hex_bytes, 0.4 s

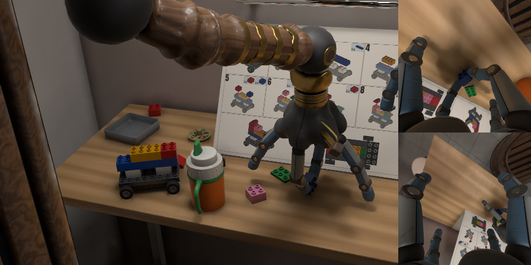R 365 495 880, 0 100 0, -78 0 62, 195, tips 0 -110 179, 109 0 179, 0 109 179, -109 0 179. L 149 676 999, -2 100 9, -50 7 -86, 25, tips 0 23 178, 118 0 176, 0 -22 178, -121 0 175. Base. Camera 716, -5 48 88, 99 10 0

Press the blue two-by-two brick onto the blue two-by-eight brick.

80080080080080080000080080080080080080080080080080080080081A80487980580C81EF2B80080F8048008008008057E781983380080F800800800
